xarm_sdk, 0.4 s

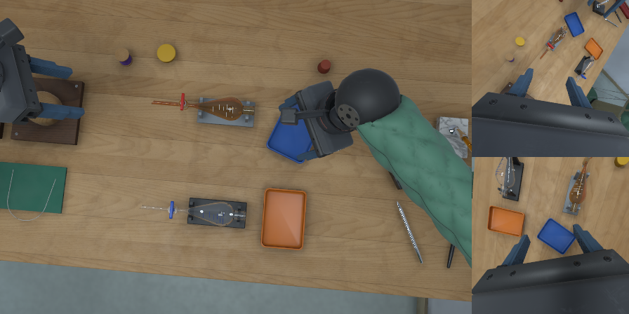R 868 35 161, -15 33 -93, 81 58 8, 86. L 814 412 264, 21 -54 -81, -79 -58 19, 66. Camera 710 105 971, 10 3 -99, 26 -97 0
right.set_servo_cartesian([867.7, 35.2, 161.3, 175.1, -20.8, 127.1])
right.set_gripper_position(665)
left.set_servo_cartesian([814.0, 412.4, 264.1, 167.1, -33.5, -46.6])
left.set_gripper_position(510)

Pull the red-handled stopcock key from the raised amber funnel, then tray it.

right.set_servo_cartesian([891.7, 92.5, 125.6, 177.0, -26.7, 111.1])
right.set_gripper_position(641)
left.set_servo_cartesian([847.5, 401.2, 255.6, 169.2, -43.8, -61.8])
left.set_gripper_position(441)
